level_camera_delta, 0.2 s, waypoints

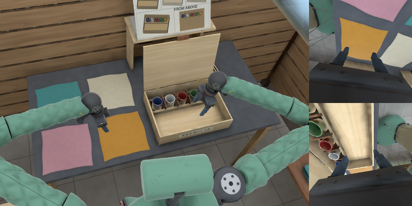R 316 1249 818, -24 97 -9, 34 -1 -94, 76. L -157 1268 712, 20 98 6, -31 0 95, 68. Base. Camera 1450, 6 83 55, 100 -7 0

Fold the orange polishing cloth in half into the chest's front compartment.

R470506496501500499496 L498511501500500500496 B500500500
